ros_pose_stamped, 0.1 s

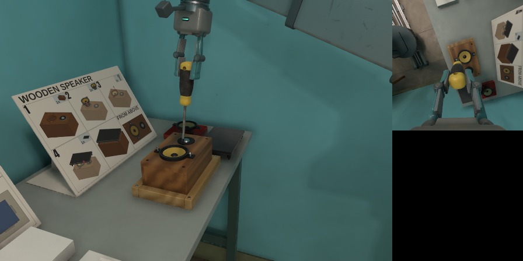R 703 -322 327, 8 14 -99, 97 -25 5, 32. Base. Camera 438 286 466, 34 -85 -40, -93 -37 -1
pose: {position: {x: 0.7025, y: -0.3222, z: 0.3274}, orientation: {x: -0.786, y: -0.612, z: -0.077, w: 0.031}}
gripper: {position: 0.0322}
base: {forward: 0.0000, left: 0.0000, turn_left: 0.000}

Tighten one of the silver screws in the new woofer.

pose: {position: {x: 0.7031, y: -0.3295, z: 0.3160}, orientation: {x: -0.768, y: -0.639, z: -0.031, w: 0.024}}
gripper: {position: 0.0013}
base: {forward: 0.0001, left: 0.0002, turn_left: 0.000}
